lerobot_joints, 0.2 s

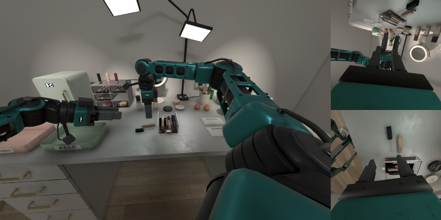R joints 112 62 -107 90 101 -93 156, 471 -368 134, 0 0 -100, 78 -63 0, 60. L joints 90 2 -91 62 -27 47 109, 476 -217 193, -21 -91 -34, 97 -23 0, 30. Torso joints 62. Camera 100 -68 403, 58 -66 -48, -75 -66 0
{"right_j1.pos": 112.2, "right_j2.pos": 61.7, "right_j3.pos": -107.1, "right_j4.pos": 89.9, "right_j5.pos": 100.5, "right_j6.pos": -92.7, "right_j7.pos": 155.8, "right_grip.pos": 64, "left_j1.pos": 89.8, "left_j2.pos": 2.1, "left_j3.pos": -90.7, "left_j4.pos": 61.7, "left_j5.pos": -27.1, "left_j6.pos": 46.8, "left_j7.pos": 108.9, "left_grip.pos": 32, "t1.pos": 62.0}

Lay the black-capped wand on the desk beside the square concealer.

{"done": true}
